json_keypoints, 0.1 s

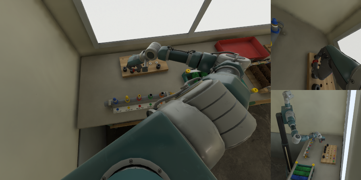R 456 -268 139, 2 -2 -100, 76 65 0, 1, tips 18 34 106, 18 57 108, 7 44 65, -10 41 58, -22 41 52. Base. Head -34 66. Camera 101 -40 755, 33 -23 -91, -57 -82 0
{"arm": {"points": [453.9, -266.2, 258.5, 448.2, -275.1, 138.5, 464.4, -261.3, 138.6], "thumb": [17.9, 34.1, 106.0], "index": [18.4, 56.6, 108.3], "middle": [6.6, 44.3, 64.5], "ring": [-9.8, 41.3, 57.6], "little": [-21.8, 41.2, 52.1]}, "base": [0.0, 0.0, 0.000], "head": [-0.602, 1.151]}

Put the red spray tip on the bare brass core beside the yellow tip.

{"arm": {"points": [403.9, -246.3, 264.0, 398.6, -254.6, 144.0, 412.5, -240.2, 144.1], "thumb": [18.4, 36.7, 105.0], "index": [19.6, 52.8, 106.7], "middle": [6.6, 44.4, 64.5], "ring": [-9.9, 41.4, 57.5], "little": [-21.5, 41.3, 52.0]}, "base": [-0.1, 0.0, 0.000]}
